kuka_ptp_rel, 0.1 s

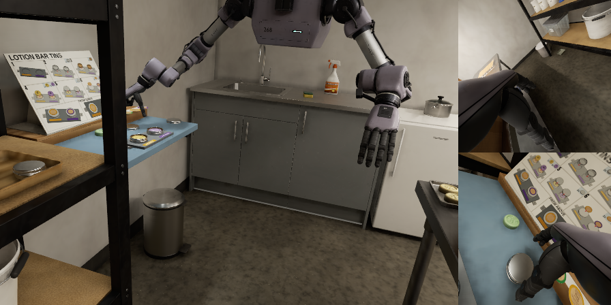R joints -27 49 108 7 -63 78, 355 -550 64, 0 0 -100, 64 -77 0, 96, tips 15 -11 123, 26 104 125, 5 104 125, -11 40 66, -27 38 59. L joints -3 39 113 31 -69 15, 473 425 138, 0 0 -100, -100 0 0, 96, tips 15 12 123, 26 -105 124, 5 -106 125, -16 -106 122, -40 -102 103. Torso joints 694. Base. Camera 1428 492 424, -84 -43 -33, -48 88 7

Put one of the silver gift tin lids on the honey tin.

R: PTP_REL {A1 1.11, A2 -2.26, A3 -1.81, A4 -1.12, A5 0.90, A6 -1.72}
R: GRIP(89.4)
R: SET_thumb({thumb_x 0.0, thumb_y 4.1, thumb_z 0.5})
R: SET_index({index_x -0.4, index_y -3.0, index_z -0.2})
R: SET_middle({middle_x 0.0, middle_y -3.0, middle_z 0.0})
L: PTP_REL {A1 -0.04, A2 0.10, A3 -0.01, A4 0.05, A5 0.06, A6 0.03}
